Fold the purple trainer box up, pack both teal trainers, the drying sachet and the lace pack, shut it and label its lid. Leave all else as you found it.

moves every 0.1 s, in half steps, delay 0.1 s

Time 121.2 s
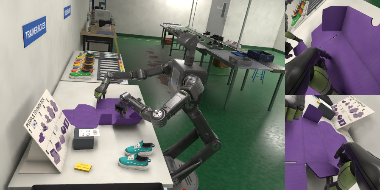C523 R446704662492597475468474409031t515514608i516579609m506543574r490540566l478539559e520665733 L490713631498600501528502404071t515513622i515399625m506457574r490459566l479461560e547669552

R510462449483500507500t499493508i500505507
R511466443483500507500t499495506
R514480439485500504500t500498504i500502503
R514500438t501500502
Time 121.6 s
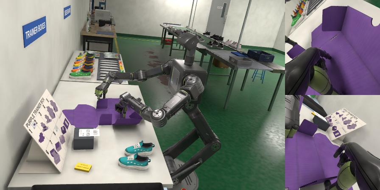C523 R448697652488593465470463412043t513506616i515584616m506543574r490540566l478539559e520667732 L490713631498600501528502404071t515513622i515399625m506457574r490459566l479461560e547669552

R512520439t501502501
R511532445t501503500
R509540455e500514474
R508544467500500502500t501503499e502516478
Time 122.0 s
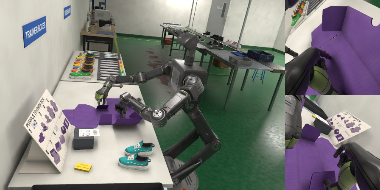C523 R450701638488592462470460414042t514507617i515584616m506543574r490540566l478539559e520670725 L490713631498600501528502404071t515513622i515399625m506457574r490459566l479461560e547669552

R506544479
R504536487t501502499
R501522492t501501499
hold
